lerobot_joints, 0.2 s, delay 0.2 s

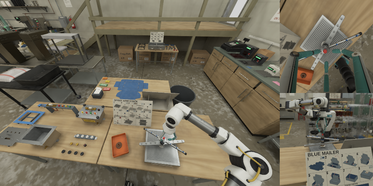R joints 126 46 -99 103 -68 97 46, 482 -148 237, 0 0 -100, -98 -18 0, 50, tips 0 -31 199, 27 15 199, -27 15 199. Torso joints 252. Base. Camera 172 3 981, 72 9 -69, 13 -99 0
{"j1.pos": 125.7, "j2.pos": 46.1, "j3.pos": -98.6, "j4.pos": 103.0, "j5.pos": -68.5, "j6.pos": 97.3, "j7.pos": 46.3, "grip.pos": 28, "thumb_x.pos": 0.0, "thumb_y.pos": -31.2, "thumb_z.pos": 199.0, "index_x.pos": 27.4, "index_y.pos": 15.4, "index_z.pos": 199.0, "middle_x.pos": -26.8, "middle_y.pos": 15.5, "middle_z.pos": 199.2, "t1.pos": 252.3, "forward.pos": 0.0, "left.pos": 0.0, "turn_left.pos": 0.0}

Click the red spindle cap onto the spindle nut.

{"j1.pos": 130.8, "j2.pos": 50.9, "j3.pos": -95.3, "j4.pos": 117.1, "j5.pos": -61.9, "j6.pos": 98.9, "j7.pos": 56.8, "grip.pos": 28, "thumb_x.pos": 0.0, "thumb_y.pos": -31.2, "thumb_z.pos": 199.0, "index_x.pos": 27.5, "index_y.pos": 15.4, "index_z.pos": 198.9, "middle_x.pos": -27.4, "middle_y.pos": 15.0, "middle_z.pos": 199.1, "t1.pos": 251.7, "forward.pos": 0.0, "left.pos": 0.0, "turn_left.pos": 0.0}
